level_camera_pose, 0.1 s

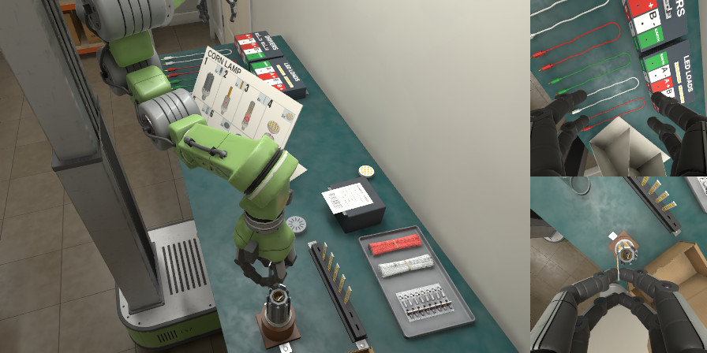R -5 625 370, 0 100 0, 89 0 -45, 0, tips 18 -6 146, 18 7 146, -18 5 146, -18 -5 146. L -166 617 1378, 9 99 -4, 99 -10 -8, 80, tips 18 48 147, 18 -48 147, -18 -48 147, -18 48 147. Base. Camera 1656, -1 72 69, 100 1 0
R499656342500600500589500455000t500500500i500500500m500500500r500500500 L458654595509599496599490492080t500500500i500500500m500500500r500500500 B500500500

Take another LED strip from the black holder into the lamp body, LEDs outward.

R499658342500600500589500455000t500515492i500477487m500477486r500523486 L459654594509600496599491492080i500499500m500499500r500501500
